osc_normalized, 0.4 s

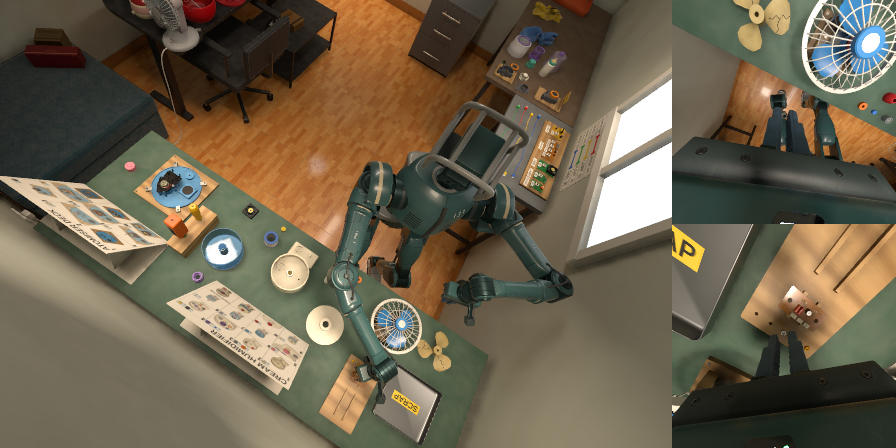R 602 -132 46, 0 0 -100, 38 -93 0, 13. L 366 93 230, -1 1 -100, -25 -97 0, 8. Base. Camera 606 -468 1273, -40 14 -91, -8 98 18

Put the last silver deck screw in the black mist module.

[-0.003, 0.000, -0.113, 0.000, 0.010, 0.000, 0.76, 0.000, 0.000, 0.000, 0.000, 0.000, 0.000, 0.87, 0.000, 0.000, 0.000]
